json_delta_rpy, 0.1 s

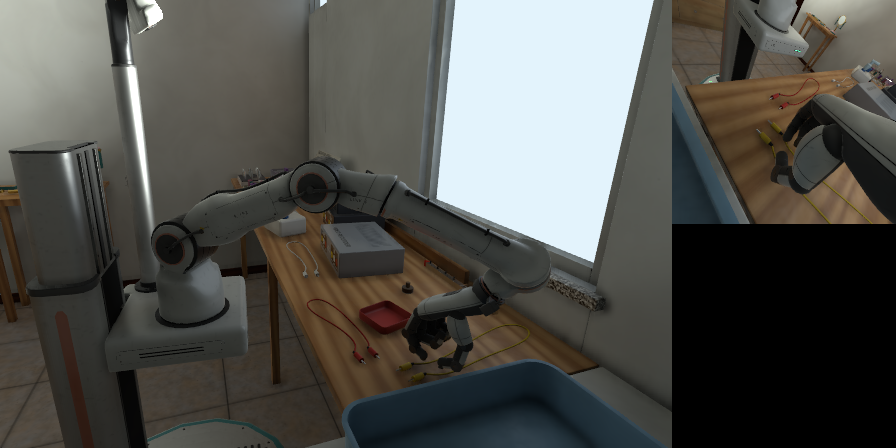R 571 -261 825, -8 -5 -100, -59 80 1, 10, tips 24 44 155, 25 89 157, 9 62 105, -14 57 94, -30 55 85. Base. Camera 191 -909 1358, 23 93 -30, 97 -23 2

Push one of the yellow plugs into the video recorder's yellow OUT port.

{"arm": {"position": {"x": 0.2, "y": 0.8, "z": -2.2}}}
